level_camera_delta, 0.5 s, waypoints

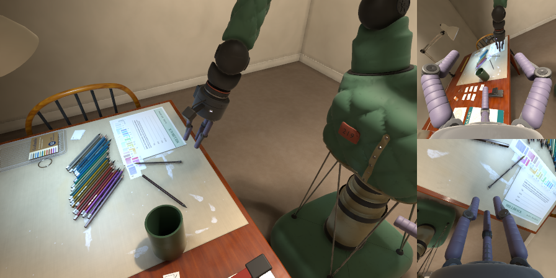R -54 460 554, -41 91 -8, -91 -41 4, 31. L 238 233 201, -65 7 76, 76 10 64, 102. Camera 552, -2 64 77, 100 3 0

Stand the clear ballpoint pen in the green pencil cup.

R432573497510496504500 L500500500500500500500
